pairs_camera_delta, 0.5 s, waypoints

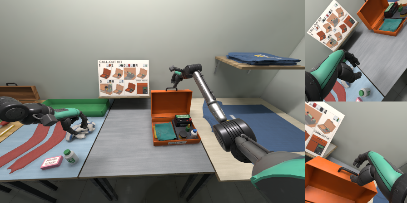R 151 -125 726, -19 62 76, -2 -78 63, 32, tips 15 23 124, 24 70 126, 7 71 125, -10 40 66, -21 39 60. L -327 123 455, -1 81 58, -33 55 -77, 22, tips 15 -28 124, 23 -65 126, 6 -66 126, -10 -40 66, -21 -39 59. Base. Head -16 33. Camera 1424, 1 -82 -58

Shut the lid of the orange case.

R: position x=-8 y=+19 z=+28 rotation rx=+0.2 ry=-0.1 rz=-0.2 grip=-12 thumb thumb_x=+0 thumb_y=+6 thumb_z=+0 index index_x=+0 index_y=-6 index_z=+0 middle middle_x=+0 middle_y=-4 middle_z=-1 ring ring_x=+0 ring_y=+0 ring_z=+0 little little_x=+0 little_y=+0 little_z=-1 | L: position x=-1 y=+0 z=-1 grip=+1 thumb thumb_x=+0 thumb_y=+1 thumb_z=+0 index index_x=+0 index_y=+0 index_z=+0 middle middle_x=+0 middle_y=-1 middle_z=+0 ring ring_x=+0 ring_y=+0 ring_z=+0 little little_x=+0 little_y=+0 little_z=+0 | base forward=+0 left=+0 turn_left=+0.0 | head pan=+0.1 tilt=+0.0
